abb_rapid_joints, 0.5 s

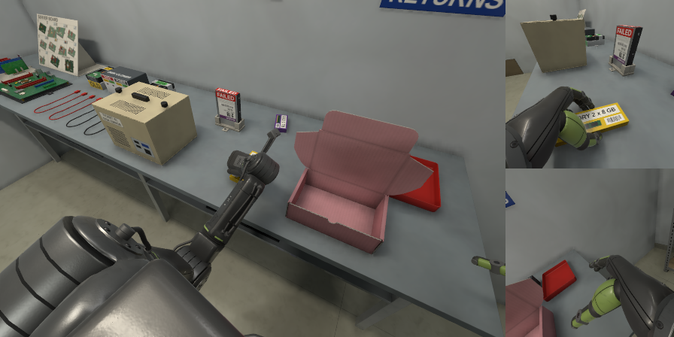R joints 27 63 -35 134 17 -60 126, 493 -204 163, 55 65 -53, 76 -65 1, 96, tips 15 -12 123, 24 105 124, 6 106 125, -10 40 66, -22 39 59. L joints 15 11 -1 105 -35 -93 100, 507 400 17, 55 15 -82, 17 -98 -7, 45, tips 15 -15 124, 24 -75 125, 7 -75 125, -10 -40 59, -21 -40 54. Torso joints 370. Base. Head 38 45. Camera 86 49 542, 56 44 -70, 61 -79 0
T_ROB_R: MoveAbsJ [26.7,62.9,-35.4,134.2,17.1,-59.8,126.1], vmax, fine, tool0;
T_ROB_R: g_MoveTo 96.0;
T_ROB_R: Set_thumb [15.1,-12.3,123.0];
T_ROB_R: Set_index [23.8,105.4,124.3];
T_ROB_R: Set_middle [6.2,106.3,125.3];
T_ROB_R: Set_ring [-9.7,40.0,66.2];
T_ROB_R: Set_little [-21.7,39.1,59.4];
T_ROB_L: MoveAbsJ [15.2,11.5,-0.8,105.2,-34.6,-93.3,100.1], vmax, fine, tool0;
T_ROB_L: g_MoveTo 45.0;
T_ROB_L: Set_thumb [15.1,-15.2,124.1];
T_ROB_L: Set_index [24.1,-75.2,125.0];
T_ROB_L: Set_middle [7.0,-75.3,125.2];
T_ROB_L: Set_ring [-9.7,-39.9,59.3];
T_ROB_L: Set_little [-21.3,-40.0,53.7];
Set_torso [369.9];
Set_base [0.0,0.0,0.0];
Set_head [37.8,44.7];

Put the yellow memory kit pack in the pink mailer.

T_ROB_R: Set_thumb [14.9,-12.0,123.1];
T_ROB_R: Set_index [23.1,105.6,124.3];
T_ROB_R: Set_middle [5.9,106.3,125.3];
T_ROB_R: Set_ring [-9.8,40.0,66.2];
T_ROB_R: Set_little [-21.5,39.1,59.4];
T_ROB_L: MoveAbsJ [17.9,11.9,-1.6,115.1,-32.0,-100.6,90.1], vmax, fine, tool0;
T_ROB_L: g_MoveTo 30.0;
T_ROB_L: Set_thumb [16.9,-28.1,122.1];
T_ROB_L: Set_index [23.4,-68.1,124.0];
T_ROB_L: Set_middle [6.5,-68.9,123.4];
T_ROB_L: Set_ring [-9.8,-40.9,57.0];
T_ROB_L: Set_little [-21.5,-41.7,50.5];
Set_base [0.0,-0.1,0.0];
